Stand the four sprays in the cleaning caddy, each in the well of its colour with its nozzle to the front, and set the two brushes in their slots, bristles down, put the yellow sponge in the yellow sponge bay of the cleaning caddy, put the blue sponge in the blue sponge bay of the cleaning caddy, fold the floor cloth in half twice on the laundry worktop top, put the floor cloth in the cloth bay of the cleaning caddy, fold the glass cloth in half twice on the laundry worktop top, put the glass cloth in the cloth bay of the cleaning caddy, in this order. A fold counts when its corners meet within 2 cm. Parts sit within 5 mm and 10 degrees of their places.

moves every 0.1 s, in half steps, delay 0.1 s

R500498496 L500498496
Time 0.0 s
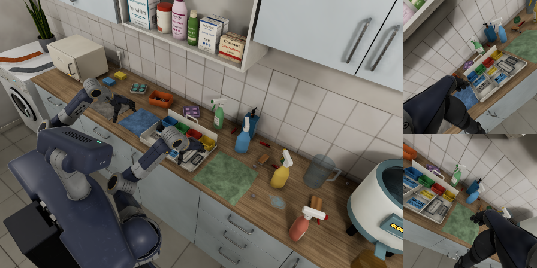C545 R498722435500600500567500574096t515488623i521606624m504606625r487607622l472604602e431723390 L415714491500600500432500426096t515512623i521394624m504394625r487393622l472396602e340713455

hold
Li501500500r500511501l500502501
Li502500500m501500500r500542494l502524507
Lm502500500r502564467l506554496
Li502500500r503552448l507562468
Lr502525453l504539454
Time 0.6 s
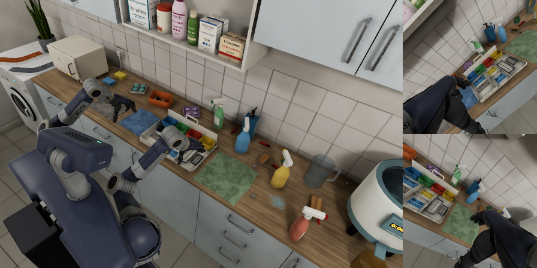C545 R498722435500600500567500574096t515488623i521606624m504606625r487607622l472604602e431722390 L415714491500600500432500426096t515512623i522395624m504394625r487421621l473409608e340713455

Ll502513465
Ll501500485
Lr500499497l501500497
Lr500500498l501500498
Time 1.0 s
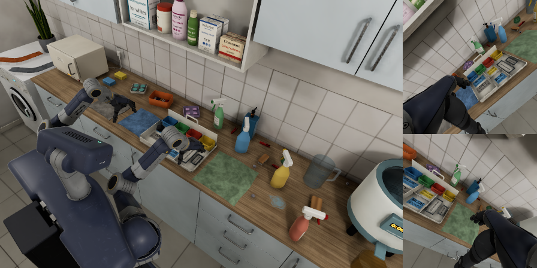C545 R498722435500600500567500574096t515488623i521606624m504606625r487607622l472604602e431722390 L415714491500600500432500426096t515512623i524395624m506394625r490460568l479462564e340713455

Ri501500500r500489501l500498501 Lr500500499l500500498
Ri502500500m501500500r500458494l502476507
Rm502500500r502436467l506446496 Ll500500498
Rm502500500r503448447l507438468
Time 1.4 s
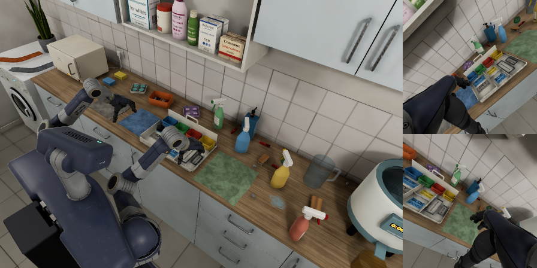C545 R498722435500600500567500574096t515488623i522605624m504606625r487579621l473590608e431722390 L415714491500600500432500426096t515512623i524395624m506394625r490460566l479462561e340713455

Ri501500500r502475456l504461454
Rl502488462
hold
Rr500501495l501500494
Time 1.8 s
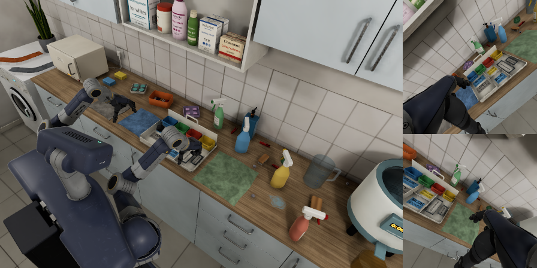C545 R498722435500600500568500574096t515488623i524605624m506606625r490539571l478539563e431722390 L415714491500600500432500426096t515512623i524395624m506394625r490460566l479462560e340713455

R501498498l500500498
R507492499504500497500
R517484502505502494500e515504506
R529472504509504491500e524504510
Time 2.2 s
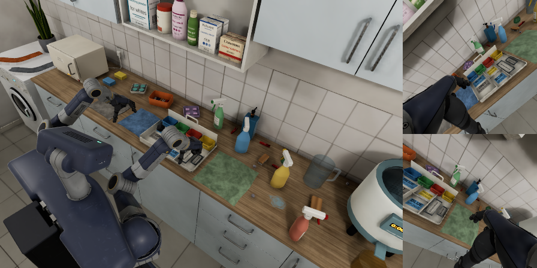C545 R499721435502600501568498574096t515488623i524605624m506606625r490540567l478539560e432722390 L415714491500600500432500426096t515512623i524395624m506394625r490460566l479462560e340713455

R539462507512504486500e534506513
R548450507514504482500e548510516
R557442507517504480500e559510517
R562434507517506475500e564510515
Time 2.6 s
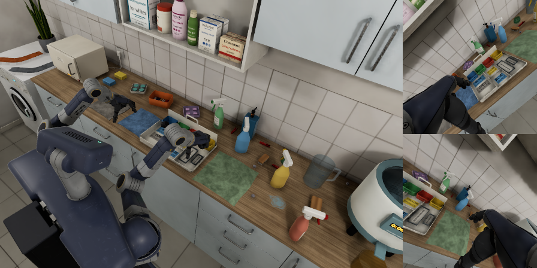C545 R509712438513599510569484571096t515488623i524605624m506606625r490540567l478539560e439724393 L415714491500600500432500426096t515512623i524395624m506394625r490460566l479462560e340713455

R565428505518506471500e574512514
R566422503517504468500e580514510
R566420503516504465500e588514505
R564422502515504463500e596514498
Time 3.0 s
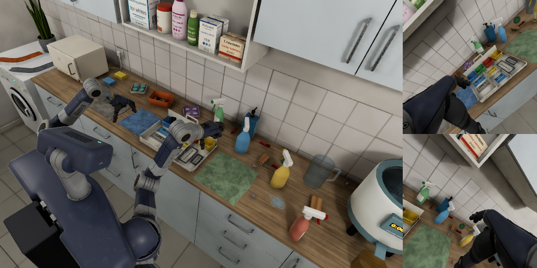C545 R524695440536591521565460565096t515488623i524605624m506606625r490540567l478539560e455726396 L415714491500600500432500426096t515512623i524395624m506394625r490460566l479462560e340713455

R561428500511502463500e599516491
R558436501504500462500e604518482
R555448502500498462500e607518472
R551464506496496464500e607514463
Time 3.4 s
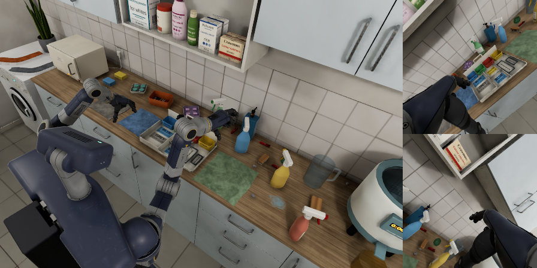C545 R539679441561576524551440561096t515488623i524605624m506606625r490540567l478539560e477728395 L415714491500600500432500426096t515512623i524395624m506394625r490460566l479462560e340713454

R549480510492494469500e606510454
R548498512485492472500e603506445
R546516511478488477500e598502438
R547534509472484485500e592494433
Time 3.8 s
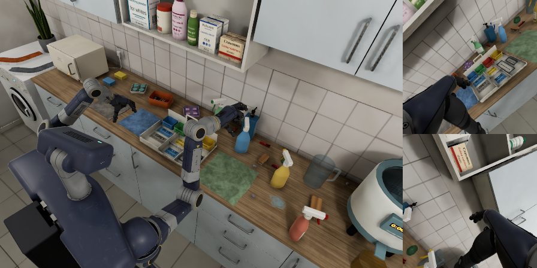C545 R550676444576562521533436570096t515488623i524605624m506606625r490540567l478539560e501730385 L415714491500600500432500426096t515512623i524395624m506394625r490460566l479462560e340713454

R546548504469482490500e585488427
R545562496465482498500e577484425
R545570487465484502500e568478427
R544572476467486507500e556480428
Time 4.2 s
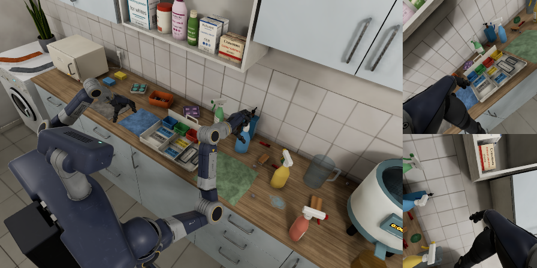C545 R560688445577562514520455587096t515488623i524605624m506606625r490540567l478539560e519728369 L415714491500600500432500426096t515512623i524395624m506394625r490460566l479462560e340713454

R542572468468488510500e546478434
R538572461469490511500e539480435
R537568456473492513500e532482438
R533564454476496515500e525484443
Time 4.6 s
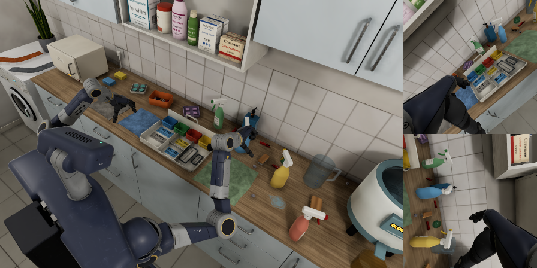C545 R569705438572570504515479597096t515488623i524605624m506606625r490540567l478539560e530724353 L415714491500600500432500426096t515512623i524395624m506394625r490460566l479462560e340713454

R530556455481498515500e520486449
R524548458484498514500e515486458
R519540463487498511500e510490467
R514530469491498509500e508492472
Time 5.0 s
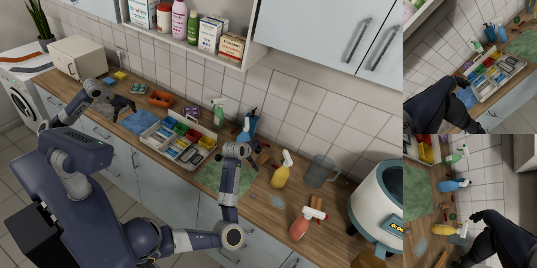C545 R575718428564577494515495599096t515488623i524605624m506606625r490540567l478539560e535720342 L415714491500600500432500426096t515512623i524395624m506394625r490460566l479462560e340713454

R509520478492500507500e504494484
R505508487e502496492
hold
hold
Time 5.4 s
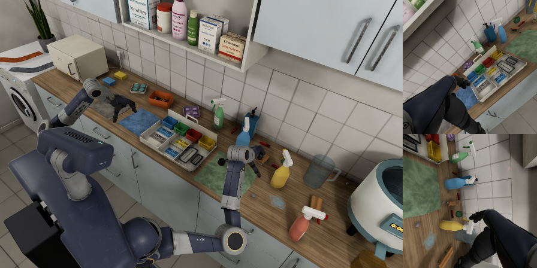C545 R577722424561579491514500599096t515488623i524605624m506606625r490540567l478539560e536719337 L415714491500600500432500426096t515512623i524395624m506394625r490460566l479462560e340713454

hold
R499500497
hold
hold
R498498495
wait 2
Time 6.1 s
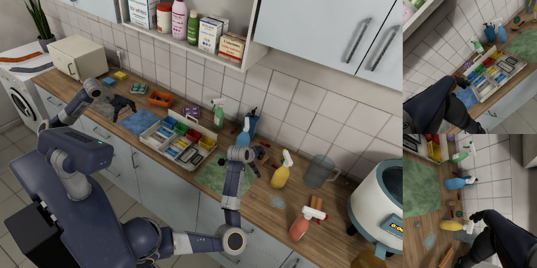C545 R577722424561579491514500599096t515488623i524605624m506606625r490540567l478539560e536719337 L415714491500600500432500426096t515512623i524395624m506394625r490460566l479462560e340713454

hold
B503501503
B510505511
B519509522
B528514533
